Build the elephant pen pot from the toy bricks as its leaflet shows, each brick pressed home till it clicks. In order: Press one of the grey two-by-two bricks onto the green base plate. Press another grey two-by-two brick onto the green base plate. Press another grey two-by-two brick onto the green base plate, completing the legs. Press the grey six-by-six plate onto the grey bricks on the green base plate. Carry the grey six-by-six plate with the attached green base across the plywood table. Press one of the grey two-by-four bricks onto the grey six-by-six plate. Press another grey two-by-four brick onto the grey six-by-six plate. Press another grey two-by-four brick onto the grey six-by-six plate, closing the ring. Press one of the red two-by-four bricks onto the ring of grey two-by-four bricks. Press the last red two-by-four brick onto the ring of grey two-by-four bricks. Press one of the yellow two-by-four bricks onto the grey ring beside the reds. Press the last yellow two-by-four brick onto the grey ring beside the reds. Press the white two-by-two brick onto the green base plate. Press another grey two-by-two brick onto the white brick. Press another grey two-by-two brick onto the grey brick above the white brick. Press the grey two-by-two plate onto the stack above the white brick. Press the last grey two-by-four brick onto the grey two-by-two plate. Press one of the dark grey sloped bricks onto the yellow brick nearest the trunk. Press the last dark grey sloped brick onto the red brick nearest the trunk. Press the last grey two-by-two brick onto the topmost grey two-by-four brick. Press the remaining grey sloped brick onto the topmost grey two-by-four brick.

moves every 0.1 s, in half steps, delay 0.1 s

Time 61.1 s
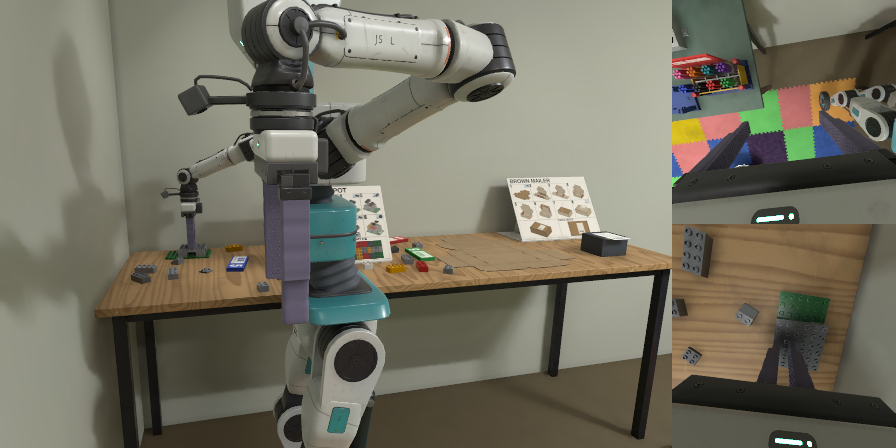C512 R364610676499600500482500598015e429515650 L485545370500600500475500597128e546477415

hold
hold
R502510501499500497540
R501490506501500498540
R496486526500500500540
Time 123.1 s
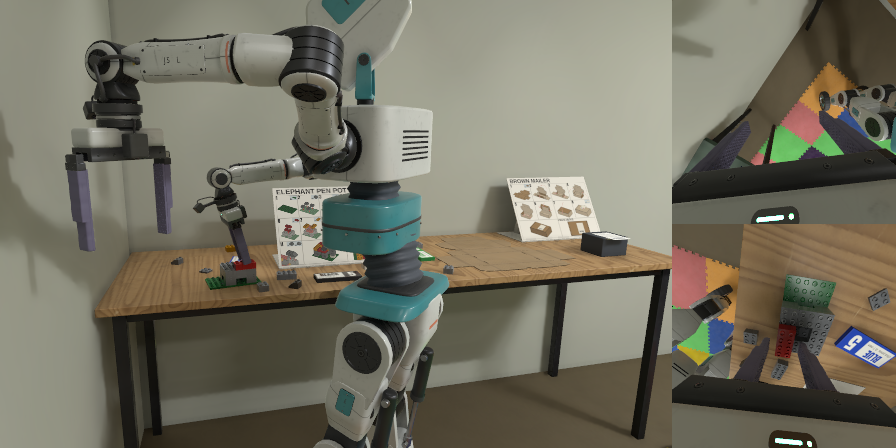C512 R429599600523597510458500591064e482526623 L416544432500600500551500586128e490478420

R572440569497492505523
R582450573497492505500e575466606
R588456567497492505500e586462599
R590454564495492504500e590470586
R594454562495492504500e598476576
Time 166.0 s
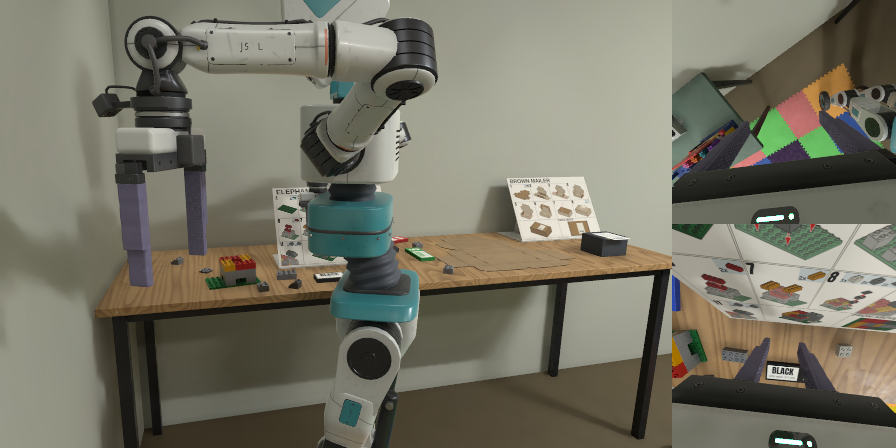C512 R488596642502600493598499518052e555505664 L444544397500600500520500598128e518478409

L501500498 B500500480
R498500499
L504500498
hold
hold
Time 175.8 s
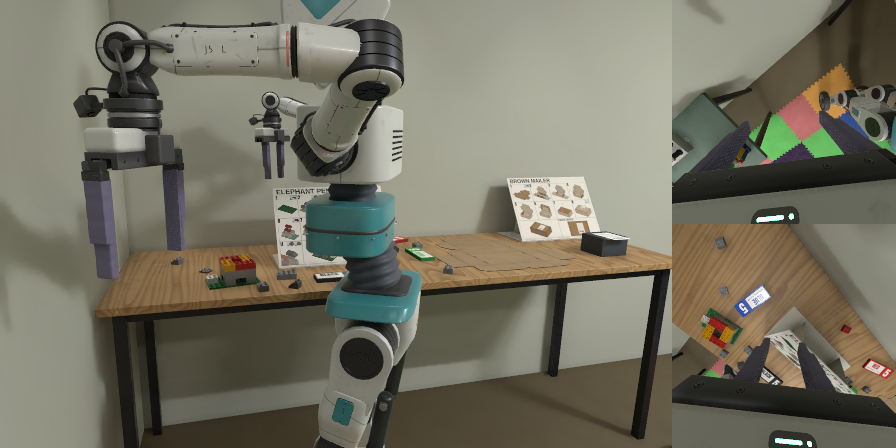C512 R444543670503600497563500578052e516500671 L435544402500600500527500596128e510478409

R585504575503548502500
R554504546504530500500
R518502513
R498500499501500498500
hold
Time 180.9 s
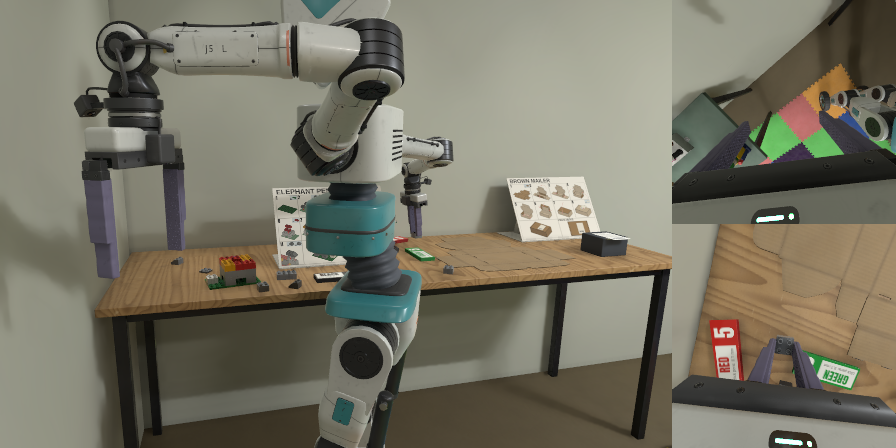C512 R582602716513599506541500409031e586516640 L435544402500600500527500596128e510478409

R449388480499478502500e516464479
R441392477497474501500
R440394476498472499500
R439396473499472502500
R439396473499474502500
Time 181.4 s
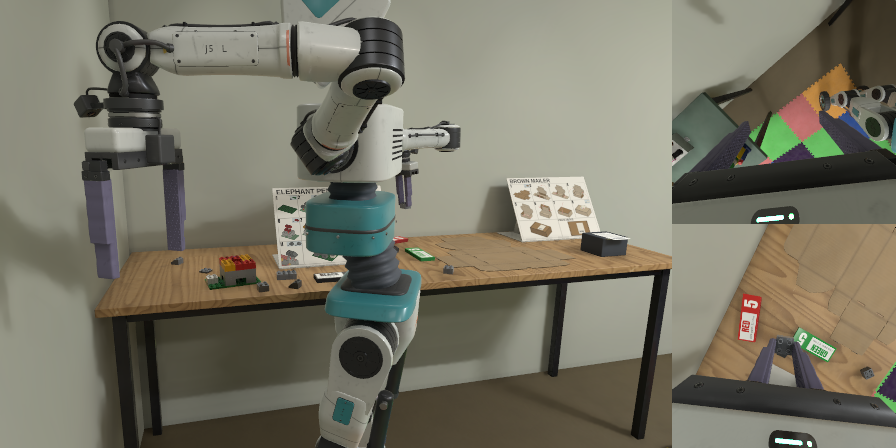C512 R568571710512599509560500420031e590505635 L435544402500600500527500596128e510478409

R439396473497472501500
R433400472497470501500e489478514
R426410467497466501500
R410444459500460500500e485470512
R393478451500452500500e486472510
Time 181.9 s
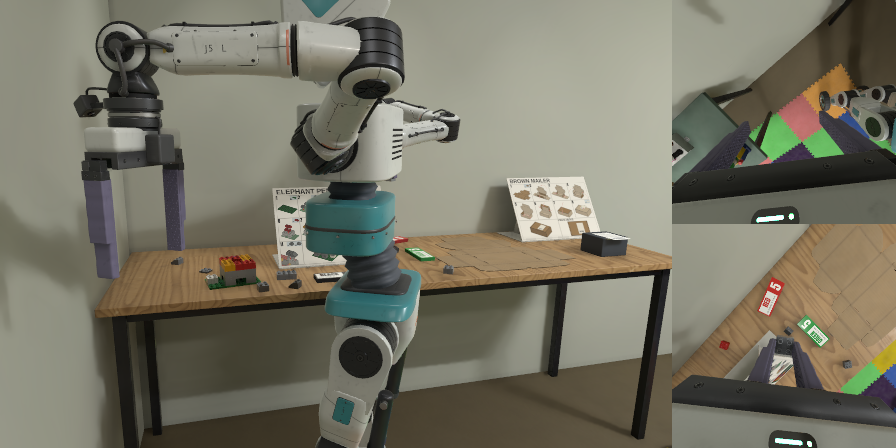C512 R550543702509599511580500440031e588497637 L435544402500600500527500596128e510477409

R386494444497448501500
R384500443496446502500e478488527
R385504442498446503500e473482528
R394504443499450502500
R434504463499468502500
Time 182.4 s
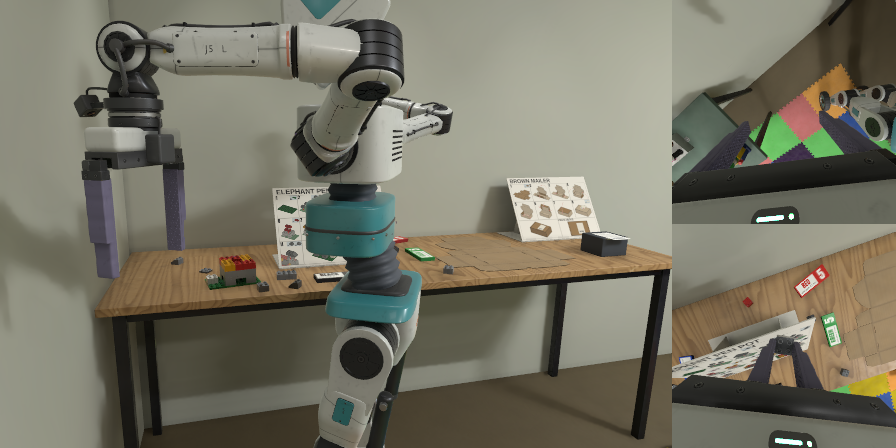C512 R521541688503599514599499483031e582491642 L435544402500600500527500596128e510478409

R477502488
hold
R500500500
hold
hold
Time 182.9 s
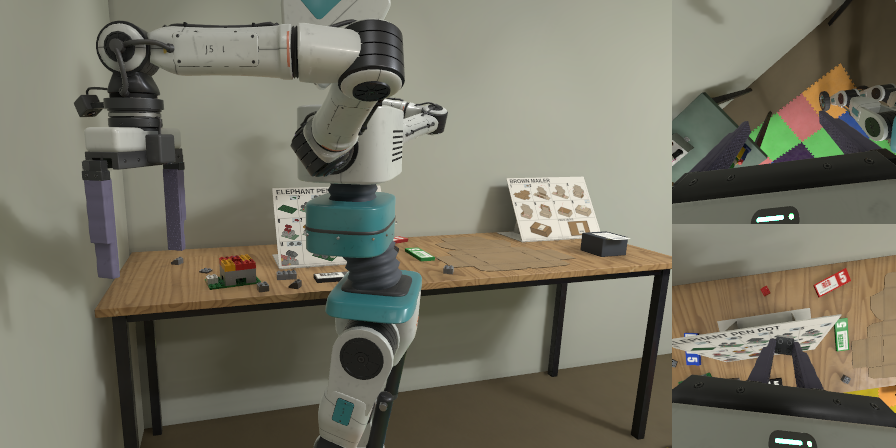C512 R512541683500599514600500497031e580491646 L435544402500600500527500596128e510478409

hold
R498500499
hold
hold
hold
R455514474500478500500
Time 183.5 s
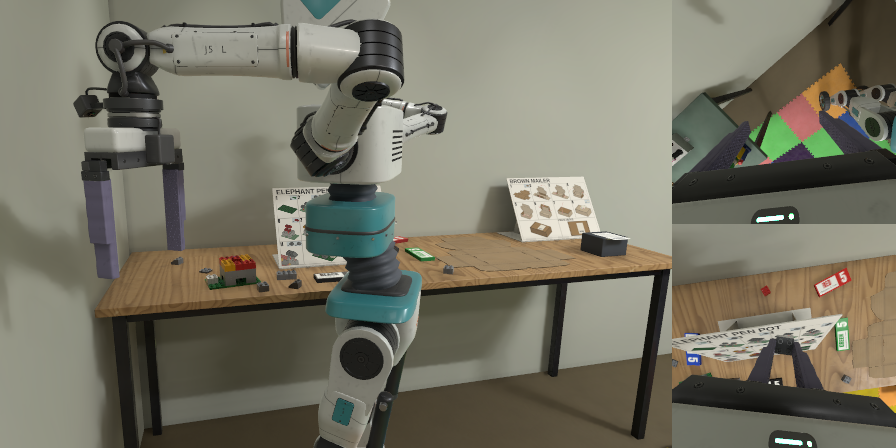C512 R512541683500599514600500497031e580491646 L435544402500600500527500596128e510478409

R412526449500456500500
R395536438500450500500
R398544438499450502500
R402546438499450502500
R403546436499452502500
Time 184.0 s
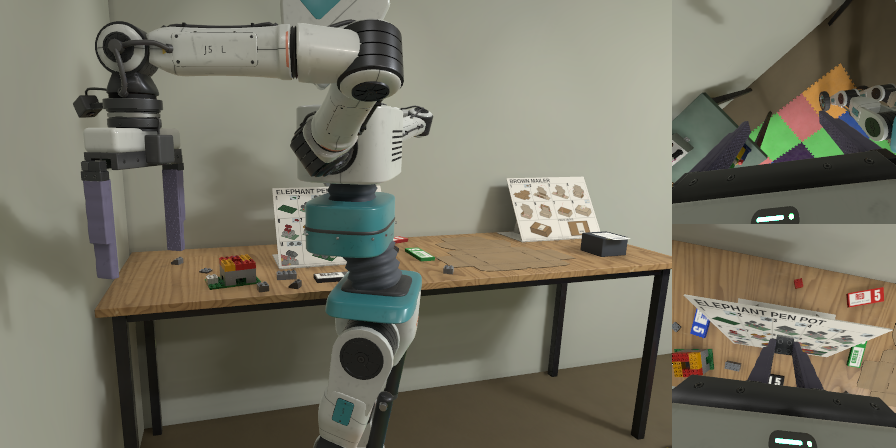C512 R491549670496599514595500532031e568494657 L435544402500600500527500596128e510478409

R401546435500452500500
R402546434500450500500
R406546431499450502500
R407546430499452502500
R407544430499452502500e385558513
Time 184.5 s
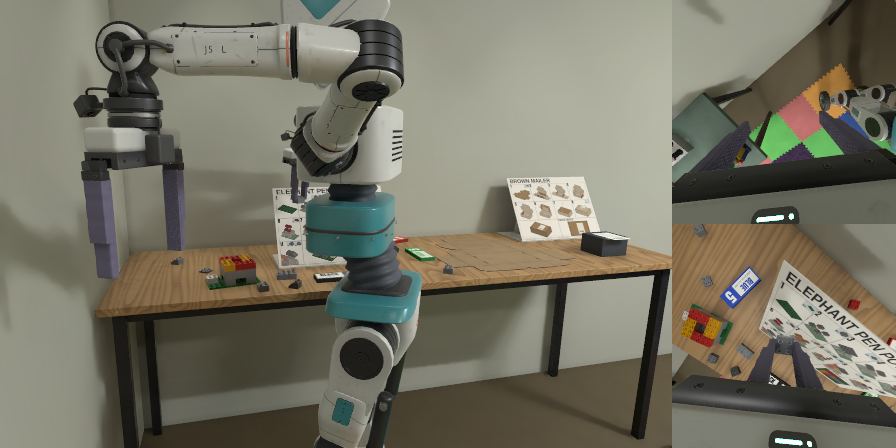C512 R465561652491599510570499571031e541507670 L435544402500600500527500596128e510478409

R406544428499452502500e386552501
R407544427499452502500
R411546424499452502500
R413546424501450503500
R413546424501450503500
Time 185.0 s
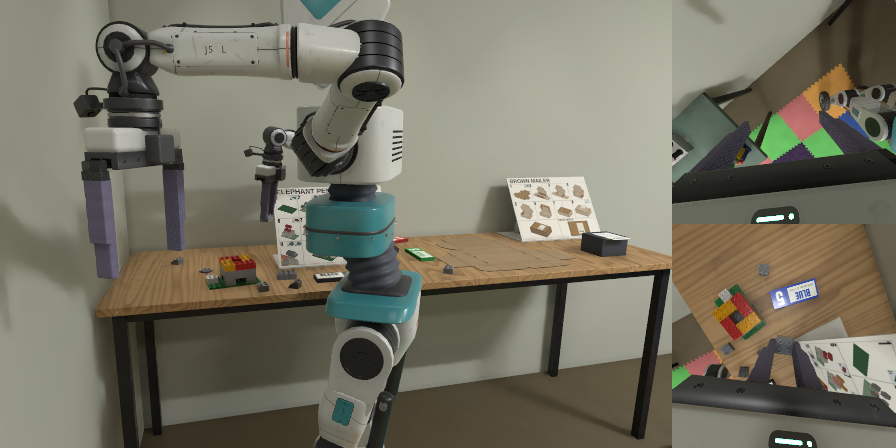C512 R439574632488599504531500595031e509523670 L435544402500600500527500596128e510478409

R412546423499452502500
R413546421499452502500
R415546420501452503500
R419548423501454503500
R430562432499460502500
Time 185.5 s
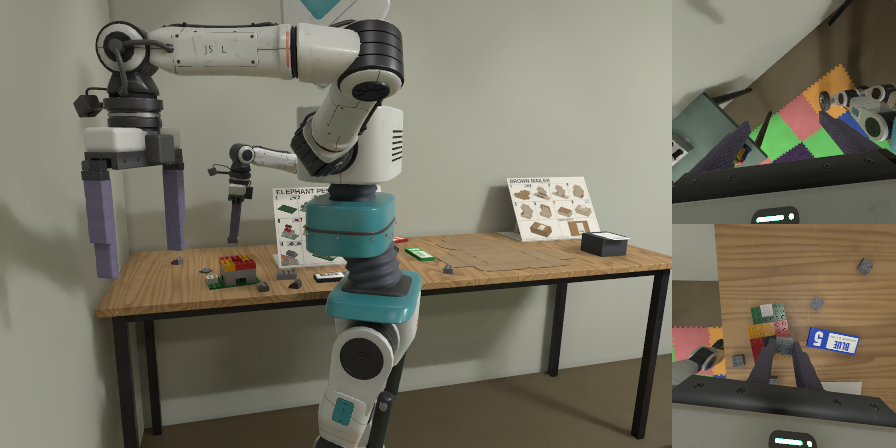C512 R418586612487599498489500599031e483533657 L435544402500600500527500596128e510478409

R443576445499468502500
R466572467499480502500
R485558486499492502500
R497538498499498502500
R499520502
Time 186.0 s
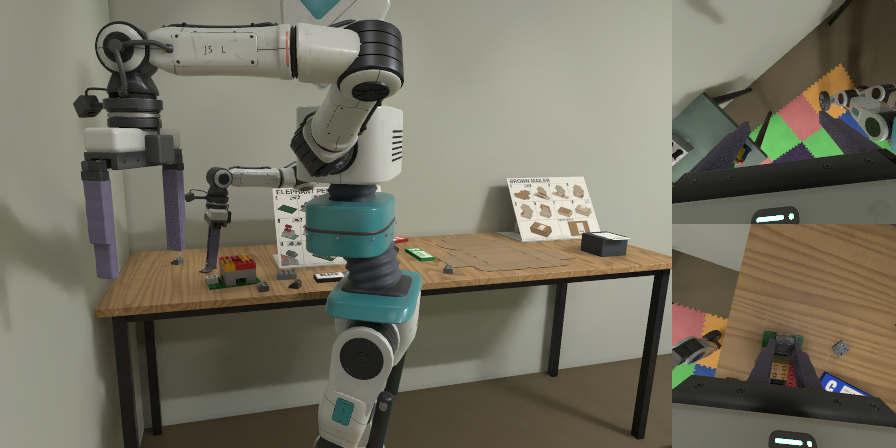C512 R403604597488599494460500592031e473540644 L435544402500600500527500596128e510478409

R499508502
hold
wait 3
R502500501
R502498501
hold
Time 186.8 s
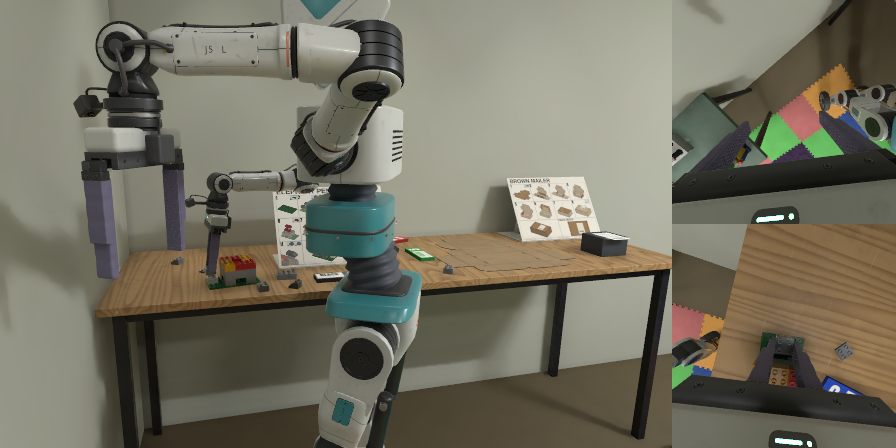C512 R403607597487599494460500591031e473541644 L435544402500600500527500596128e510478409

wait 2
R503502499
R506506499e501494503
R506508499e499496502
R503506499500498500500
R501508498
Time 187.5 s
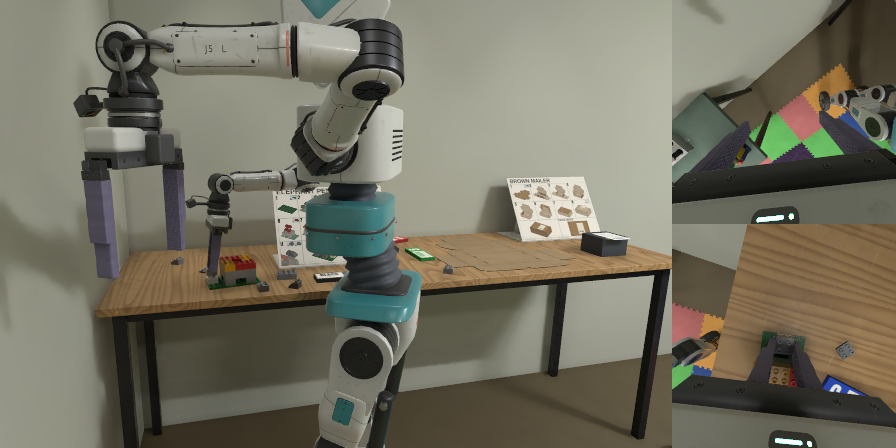C512 R404607597487599494460500592031e474540645 L435544402500600500527500596128e510478409

R500508500
R500506500
R500506500
R498514499501500498500
R498522499
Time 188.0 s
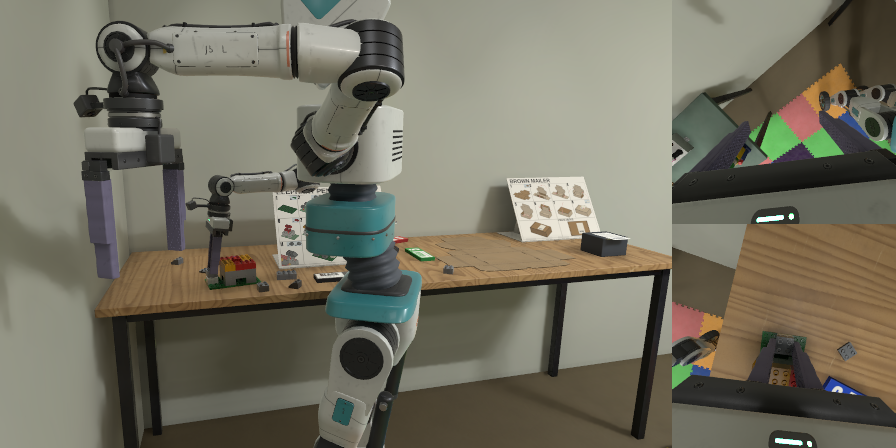C512 R404609597487599494459500591031e474541645 L435544402500600500527500596128e510478409

R500522500
hold
hold
R500510500
R500504500500500500513
R500502500
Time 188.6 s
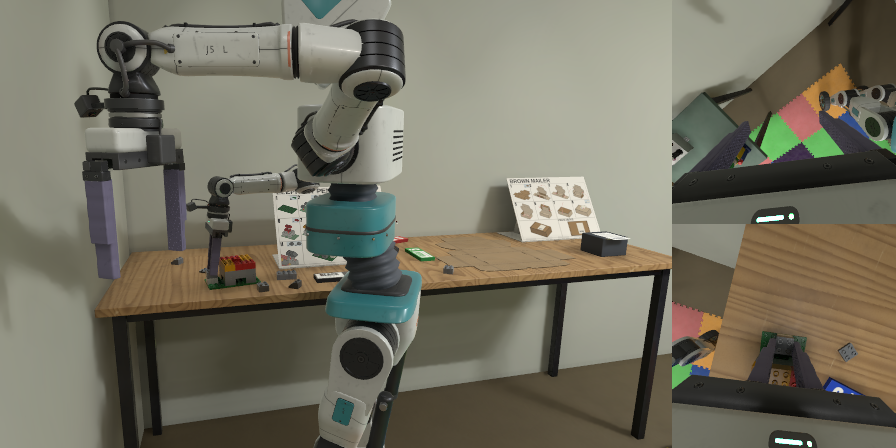C512 R404610597487599495459500591031e473541644 L435544402500600500527500596128e510478409

hold
hold
R500496500
R500472500
R504446498
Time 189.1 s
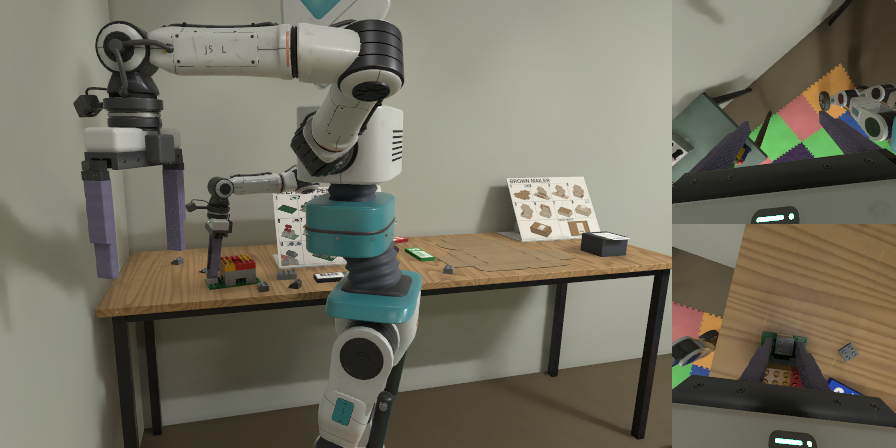C512 R404610597487599495459500591044e474541644 L435544402500600500527500596128e510478409

R532430490500502496500
R564432481502502494508
R590456474503502492500
R606486468505502489500
R611508466505504489500e520510510
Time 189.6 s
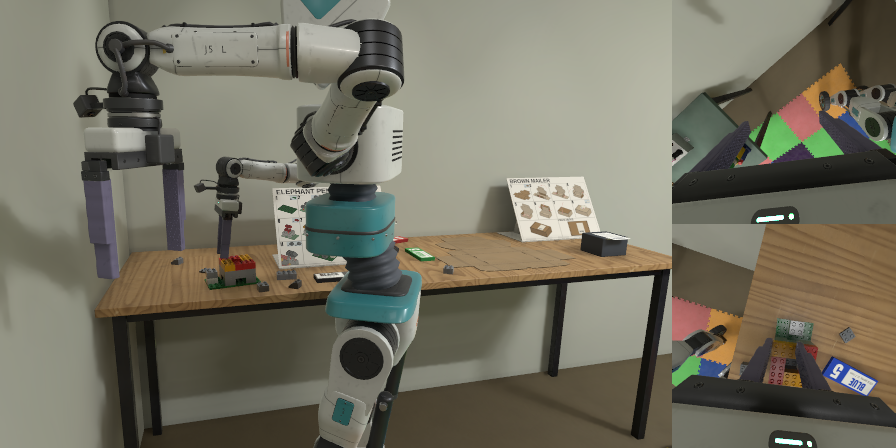C512 R413595594489599496460500592044e476537648 L435544402500600500527500596128e510478409

R607524469505504489500e519516507
R593554473502502489500e522528502
R573576478501502491500
R545564486502500494500
R521540492
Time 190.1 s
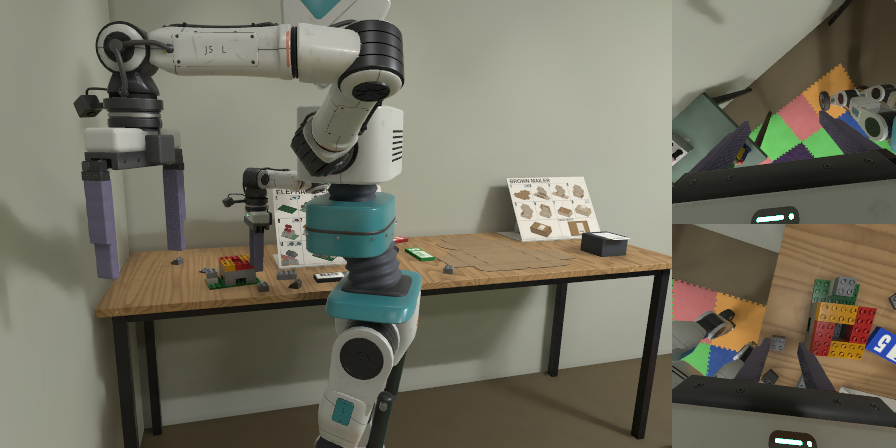C512 R442605586498600500463500593052e482543650 L435544402500600500527500596128e510478409

R508518495
R503506499
hold
hold
R501518503
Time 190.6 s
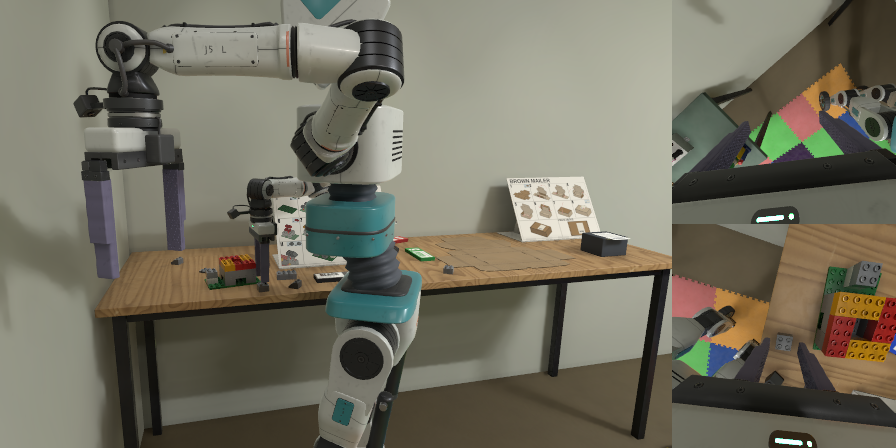C512 R445610585500600500462500593052e483546649 L435544402500600500527500596128e510478409

R502534504500502500500
R502532501
R500520500500500500460
R501510498500500500460
R500504500500500500460
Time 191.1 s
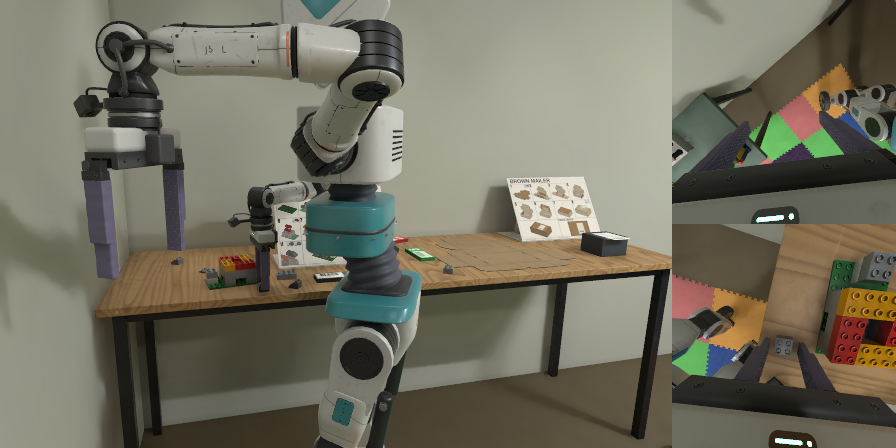C512 R445616585500600500463500593052e485548649 L435544402500600500527500596128e510478409

R500500500500500500460
R500500500500500500490
R500500500500500500490
R500498500500500500490
R500486500
R494470501
R473442509
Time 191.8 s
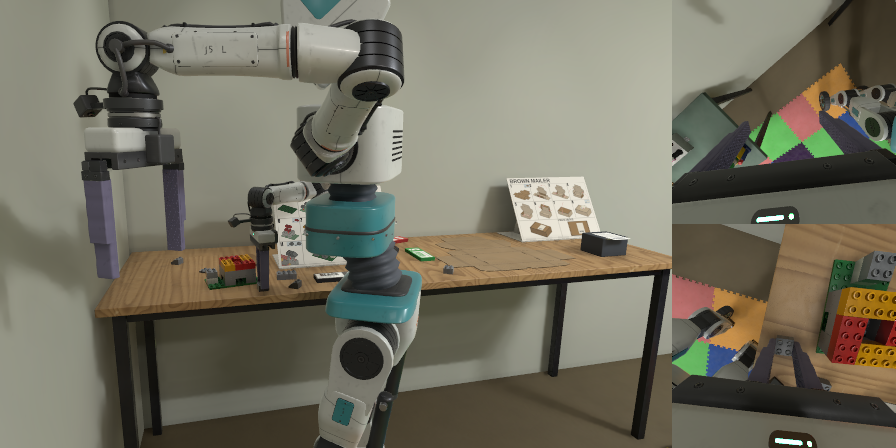C512 R445615585500600500463500593031e484548649 L435544402500600500527500596128e510478409

R447416516500498500500
R431410520
R420422522501498498500
R407450527500496500500
R396478529
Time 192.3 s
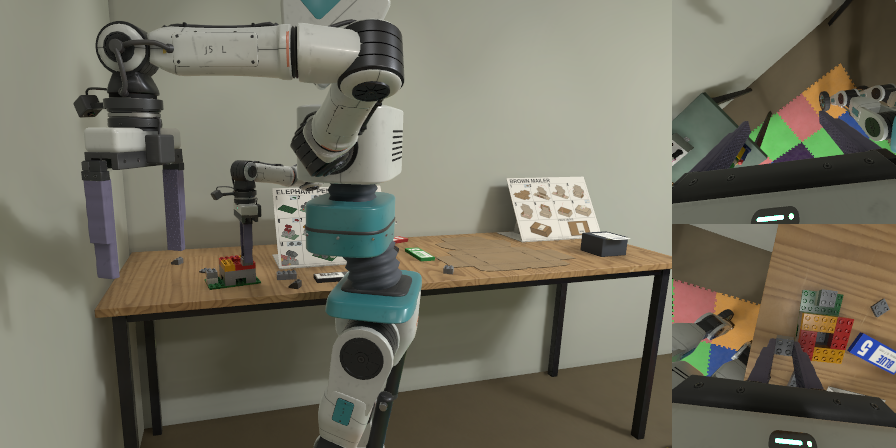C512 R430595589500600500462500592031e476539648 L435544402500600500527500596128e510478409

R395506531501498503500
R401526530501496503500
R431540520e477496473
R464546513
R485536505
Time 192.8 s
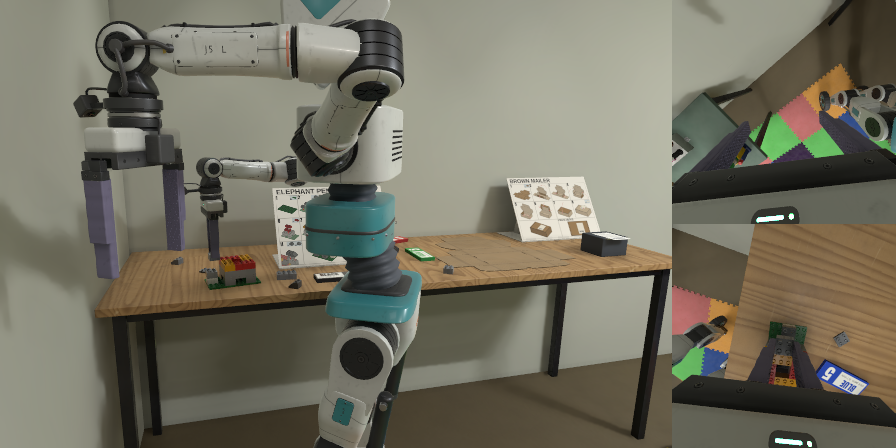C512 R405597596501600499459501591031e466535640 L435544402500600500527500596128e510478409

R496522502
R500510500
hold
hold
hold
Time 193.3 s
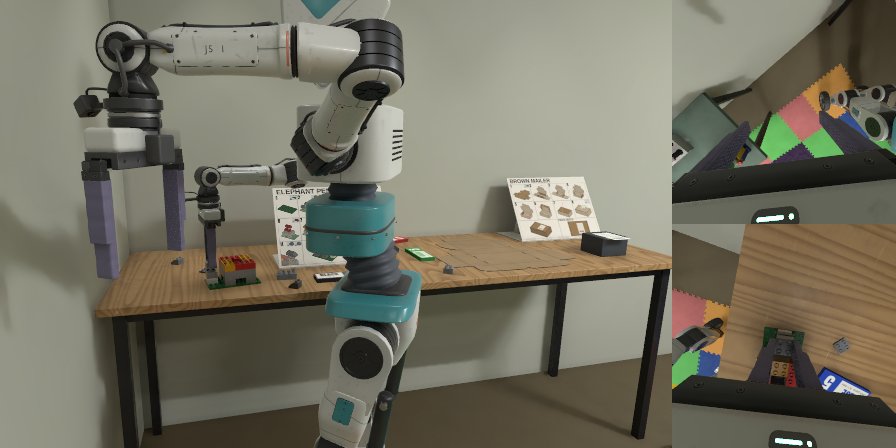C512 R403602597500600500459500591031e466536639 L435544402500600500527500596128e510478409

R500506500
R500510500
R501510498501500498500
R501508498
R500506500
R500506500
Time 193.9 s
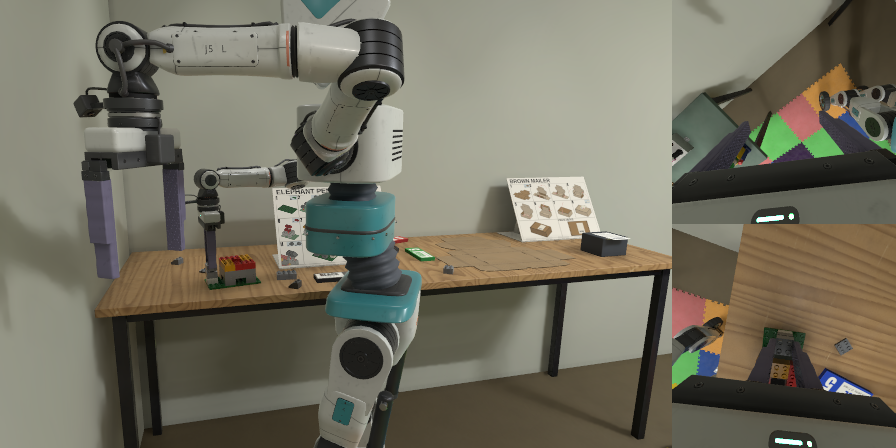C512 R403605597500600500459500591031e466537638 L435544402500600500527500596128e510478409

R500514500
R500522500
R500522500
hold
hold
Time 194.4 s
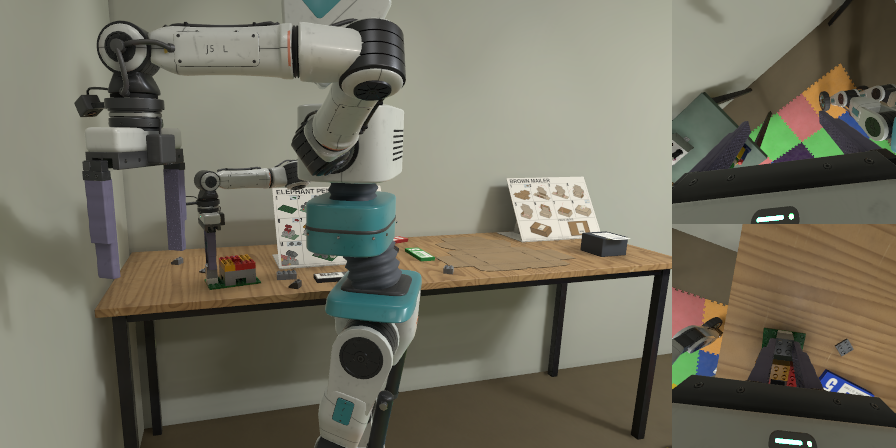C512 R403605597500600500459500591031e466538638 L435544402500600500527500596128e510478409

R500510500
R500504500500500500513
R500502500
hold
hold
hold
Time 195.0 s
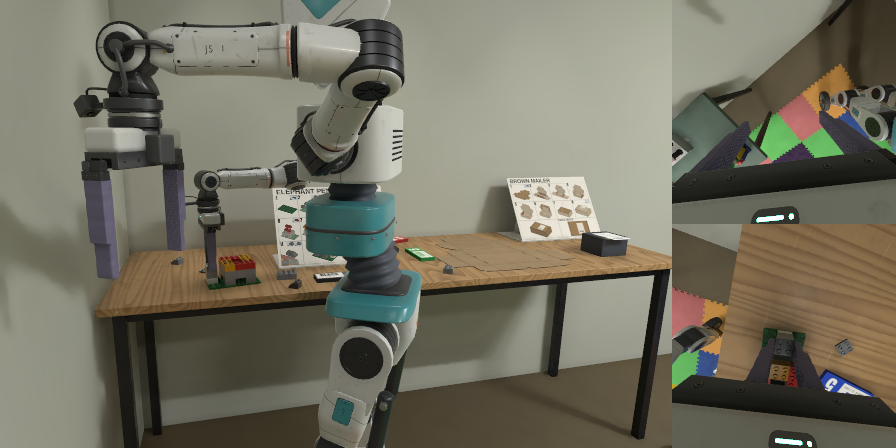C512 R403606597500600500459500591043e466538638 L435544402500600500527500596128e510478409

hold
R500494500
R500472500
R497452508500496500508
R482456540500472500500
R466474580500448500500
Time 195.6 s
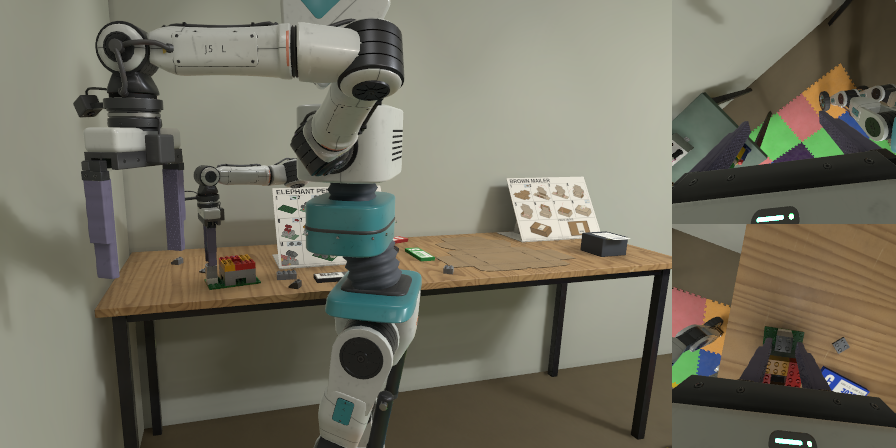C512 R403600597500600500458500591044e466535639 L435544402500600500527500596128e510478409

R459498599498438499500
R459520599500434500500
R459544595500436500500
R463560588501442503500
R475554558501460503500
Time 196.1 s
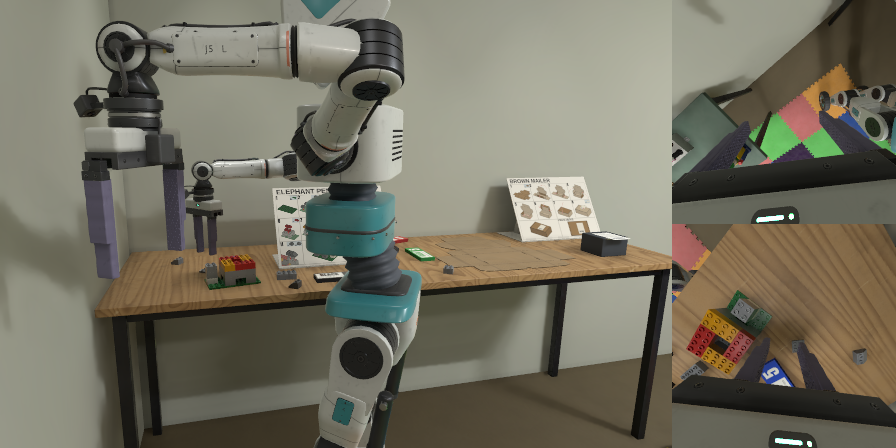C512 R393602622501600499416501555052e465531640 L435544402500600500527500596128e510478409

R487536527502480501500
R496518507
hold
hold
hold
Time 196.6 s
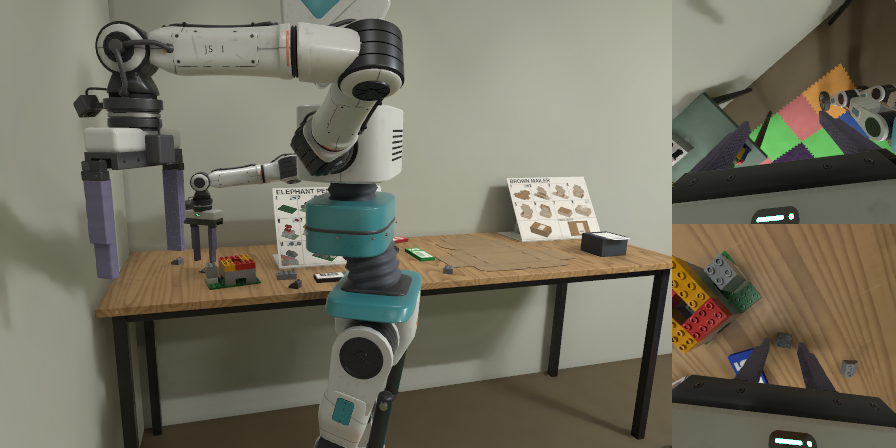C512 R389610630500600500407501537052e463532637 L435544402500600500527500596128e510478409

R499524502
R501546503
R499544502
R500528500500500500460
R500514500500500500460
